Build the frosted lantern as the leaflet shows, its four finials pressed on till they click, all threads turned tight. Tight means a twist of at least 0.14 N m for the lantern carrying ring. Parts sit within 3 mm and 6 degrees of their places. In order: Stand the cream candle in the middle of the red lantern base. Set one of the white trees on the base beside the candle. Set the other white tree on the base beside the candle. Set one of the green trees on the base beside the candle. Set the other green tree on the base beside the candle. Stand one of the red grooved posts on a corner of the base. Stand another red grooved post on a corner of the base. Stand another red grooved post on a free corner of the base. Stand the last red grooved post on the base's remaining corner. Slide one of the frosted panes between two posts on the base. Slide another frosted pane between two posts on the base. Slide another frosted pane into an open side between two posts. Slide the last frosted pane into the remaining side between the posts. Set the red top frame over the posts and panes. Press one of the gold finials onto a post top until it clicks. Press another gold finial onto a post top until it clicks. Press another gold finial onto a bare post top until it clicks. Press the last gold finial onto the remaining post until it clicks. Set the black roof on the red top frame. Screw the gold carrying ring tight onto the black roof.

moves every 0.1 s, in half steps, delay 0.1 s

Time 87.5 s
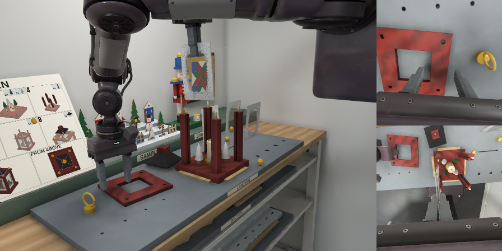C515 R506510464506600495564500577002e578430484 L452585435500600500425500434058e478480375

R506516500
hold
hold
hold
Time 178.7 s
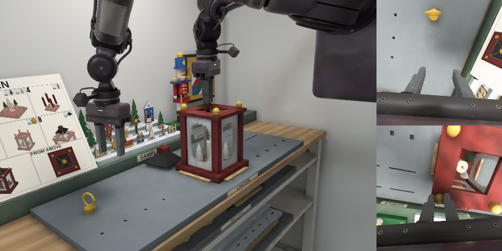C515 R515544494499600501458500409017e584451512 L450566442500600500413500549052e480467380

hold
hold
R504504501500500500521
hold
hold
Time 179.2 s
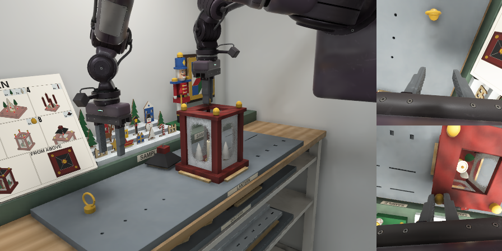C515 R515545494499600501458500409022e584451512 L450566442500600500413500549052e480467380

hold
R502498499
hold
R504490499
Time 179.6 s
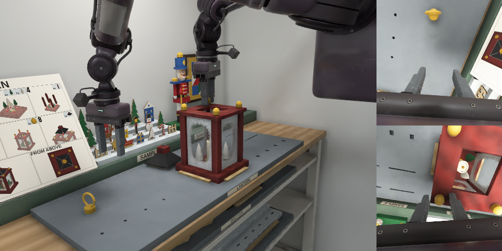C515 R515545494499600501458500409038e584451512 L450566442500600500413500549052e480467380

R504480499
R504474499
R504474501e500486492
R504480499498500499500e500488492
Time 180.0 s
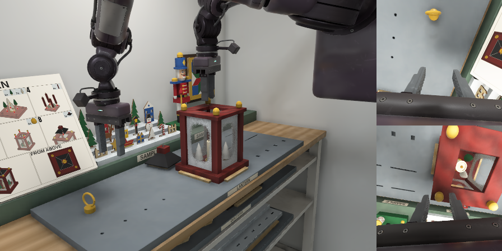C515 R515540494499600501458500409038e585449511 L450566442500600500413500549052e480467380

R504490499
R502496501500500500500
hold
R502500499500500500462
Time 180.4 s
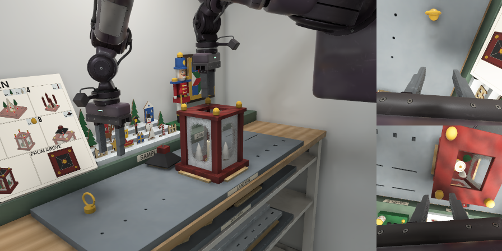C515 R515539494500600500458500409038e586448511 L450566442500600500413500549052e480467380

R504500499
hold
hold
hold
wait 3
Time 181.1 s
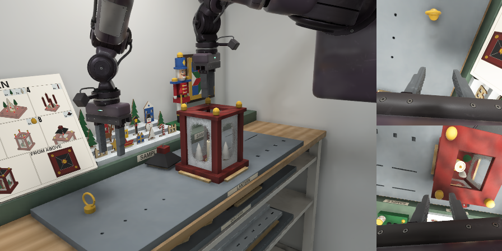C515 R515539494500600500458500409023e585448511 L450566442500600500413500549052e480467380

hold
hold
hold
hold
R504502499
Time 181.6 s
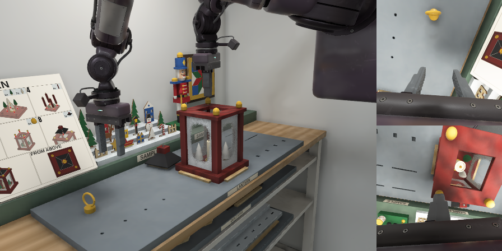C515 R515539494500600500458500409000e585448511 L450566442500600500413500549052e480467380

R504508499
R502514501
R502516501
R504524501
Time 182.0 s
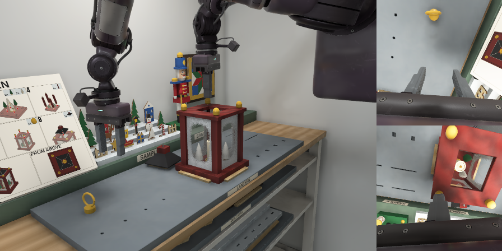C515 R515540494499600500458500409000e585449511 L450566442500600500413500549052e480467380

R504530501
R504534501
hold
R507526502
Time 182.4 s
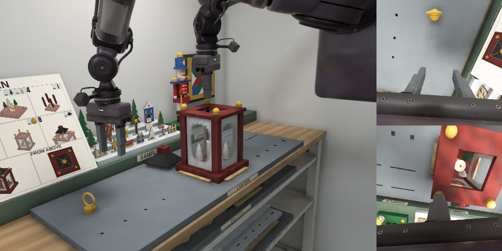C515 R514540494498600501458500409000e585449511 L450566442500600500413500549052e480467380

R509510501
R506502500
hold
R506500498
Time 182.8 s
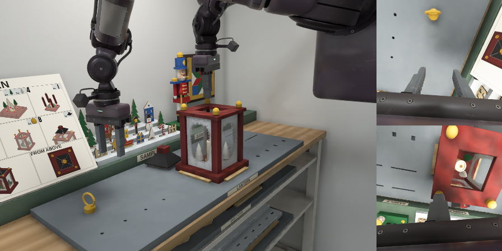C515 R515540494500600500458500409000e585449511 L450566442500600500413500549052e480467380

hold
hold
hold
R504480501 L517498520
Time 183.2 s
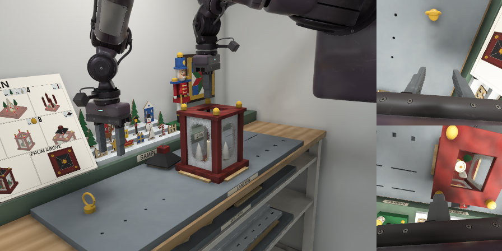C515 R515540494500600500458500409000e585449511 L450566442500600500413500549052e480467380

R509460501 L532496544
R525454513 L547494565
R548464527e542478514 L556492581
R571486539e561486527 L564492593
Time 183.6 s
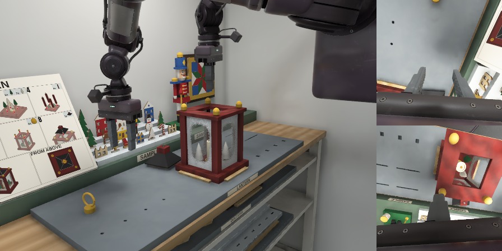C515 R520532497500600500458500409000e592444513 L458565455500600500413500549052e482467390

R586508549e572502538 L569492600
R592520553e579512540 L569494600
R592522553e582516535 L567500595
R584520548e575518527 L558514579
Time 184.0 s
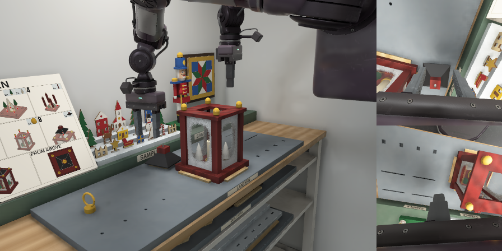C515 R539536509499600500458500409000e610446522 L473564477500600500413500549052e489469409

R572518538e565516520 L544530560
R555514529 L523540533
R537508520 L507540510
R519504507 L499526498
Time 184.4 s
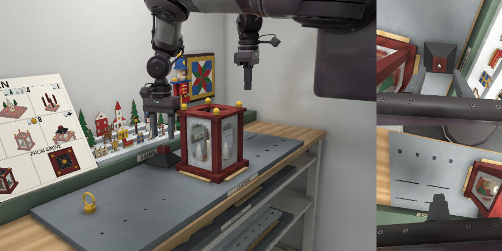C515 R552539517499600500458499409000e623449525 L479572487500600500413500549052e495476418

hold
hold
R501498498
hold
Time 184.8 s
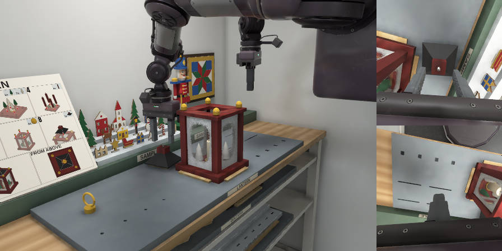C515 R552539517500600500458500409000e624449525 L478573487500600500413500549052e495476418

hold
R499498496 L503498495
hold
hold
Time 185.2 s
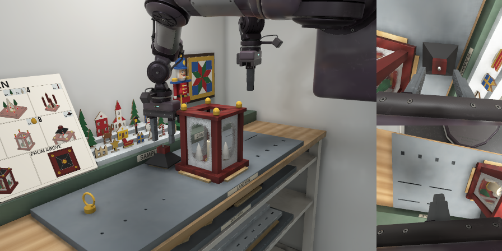C515 R552539517500600500458500409000e624449525 L479573487500600500413500549052e495476418

R501498496
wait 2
L501516496
L500532494
L500534494
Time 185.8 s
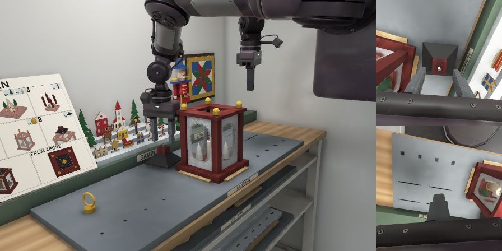C515 R552539517500600500458500409000e624449525 L479576486500600500413500549052e495478419

L501528496500500500460
L501516496500500500460
L501504498500500500460
hold
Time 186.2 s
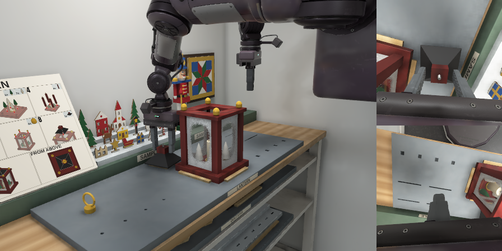C515 R552539517500600500458500409000e624449525 L478581486500600500413500549052e496481420

hold
L501498496502500499460
L501498496502500499470
R499498496
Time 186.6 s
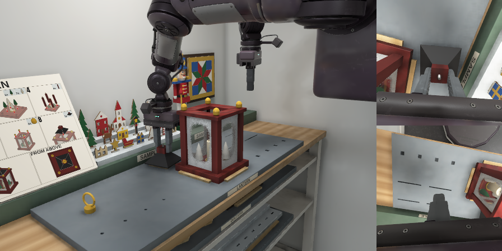C515 R552539517500600500458500409000e624449525 L478581486500600500413500549029e495481419

L501496496
L501476496
R501498498 L501450498
L501424496e504456499
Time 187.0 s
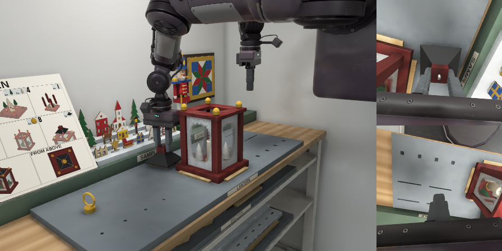C515 R552539517500600500458500409000e623449525 L478578486500600500413500549029e494478418

L501406496
L501392496
L501388498
L503386495e519432500
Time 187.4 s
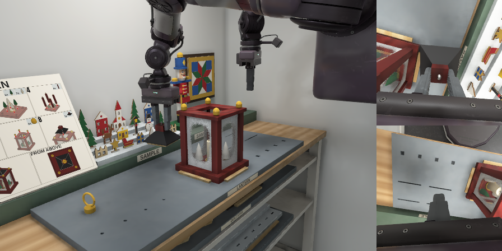C515 R552539517500600500458500409000e624450525 L478556486500600501413500549029e494465415

L507386496e530418501
L517386493500502500500e534416496
L533392486500504500500e534424489
L556408479498508501500e533428477
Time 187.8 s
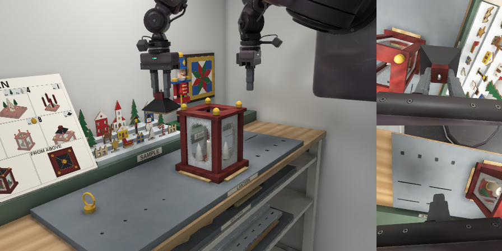C515 R552539517500600500458500409000e623449525 L481532485500600501413500550029e500446412

L577426472500512500500e527436471
L592448467500512500500e517452466
L600466465500514500500e517458468
L598486466500514500500e514470477
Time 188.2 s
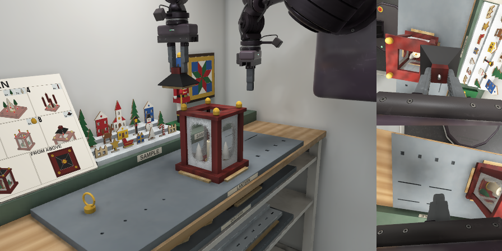C515 R552539517500600500458500409000e623449525 L499517480499600501418499557029e505433403

L589504469499512498500e502488487
L564532478499510498500
L536554487
L515554493
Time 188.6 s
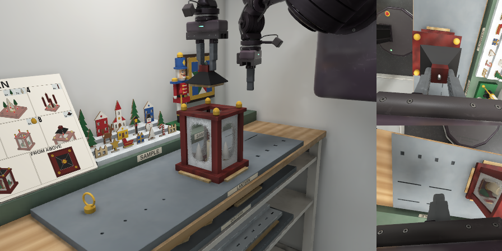C515 R552539516500600500458500409000e623449525 L516521475500600500423500564029e504434402

L505542494
L501522496
L501506496
hold
